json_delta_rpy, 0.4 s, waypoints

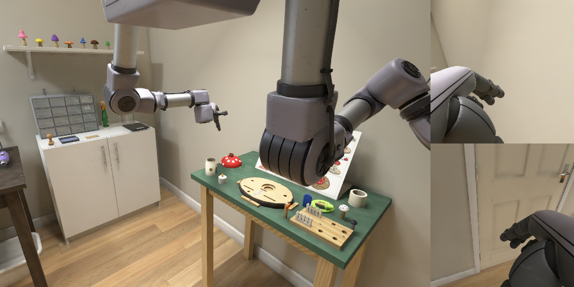R 382 -404 336, 38 -32 -87, -64 -77 0, 96, tips 15 -12 123, 26 105 124, 5 106 125, -16 106 122, -40 102 103. L 500 452 273, 65 29 -70, -40 -66 -64, 96, tips 15 12 123, 26 -105 124, 5 -106 125, -16 -106 122, -40 -102 103. Base. Camera -248 -376 528, 63 71 -33, 75 -66 1

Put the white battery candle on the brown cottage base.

{"right": {"position": {"x": 0.2, "y": 0.0, "z": -0.3}, "rotation": {"roll": 0.1, "pitch": 0.0, "yaw": 0.1}, "grip": 0.83, "thumb": {"thumb_x": -0.1, "thumb_y": 0.1, "thumb_z": 0.0}, "index": {"index_x": 0.0, "index_y": -0.1, "index_z": 0.0}, "middle": {"middle_x": 0.0, "middle_y": -54.7, "middle_z": -26.0}, "ring": {"ring_x": 5.0, "ring_y": -55.4, "ring_z": -16.0}, "little": {"little_x": 8.0, "little_y": -39.0, "little_z": 4.0}}, "left": {"position": {"x": 0.0, "y": 0.1, "z": 0.1}}}
